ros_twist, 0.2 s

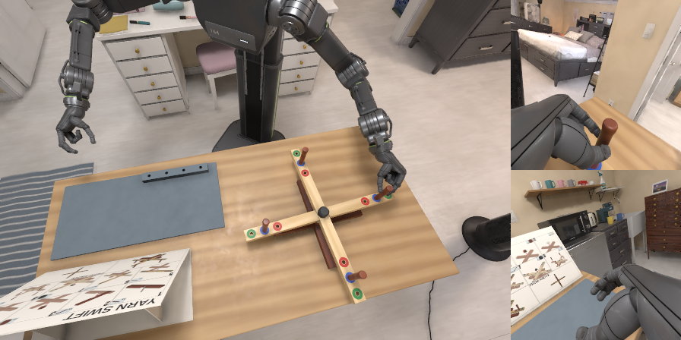R 672 -211 171, 35 74 -58, 91 -43 0, 44, tips 12 11 104, 20 68 105, 5 68 105, -8 34 55, -17 33 50. L 376 658 129, 79 10 -60, 14 -99 3, 5, tips 13 -25 104, 13 -49 105, 5 -37 55, -9 -35 49, -18 -34 44. Base. Camera 807 435 767, -44 -21 -88, -45 89 1

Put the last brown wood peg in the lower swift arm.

right_twist: {linear: {x: 0.000, y: 0.000, z: 0.000}, angular: {x: 0.00, y: 0.00, z: 0.00}}
right_gripper: {position: 0.044}
right_thumb: {thumb_x: 0.000, thumb_y: 0.000, thumb_z: 0.000}
right_index: {index_x: 0.000, index_y: 0.000, index_z: 0.000}
right_middle: {middle_x: 0.000, middle_y: 0.000, middle_z: 0.000}
right_ring: {ring_x: 0.000, ring_y: 0.000, ring_z: 0.000}
right_little: {little_x: 0.000, little_y: 0.000, little_z: 0.000}
left_twist: {linear: {x: 0.031, y: 0.026, z: 0.000}, angular: {x: 0.00, y: 0.00, z: 0.00}}
left_gripper: {position: 0.000}
left_thumb: {thumb_x: 0.000, thumb_y: -0.015, thumb_z: -0.005}
left_index: {index_x: 0.001, index_y: 0.013, index_z: -0.002}
left_middle: {middle_x: 0.001, middle_y: 0.000, middle_z: -0.007}
left_ring: {ring_x: 0.000, ring_y: -0.006, ring_z: -0.010}
left_little: {little_x: -0.005, little_y: 0.001, little_z: -0.001}
cmd_vel: {linear: {x: 0.000, y: 0.000}, angular: {z: 0.00}}
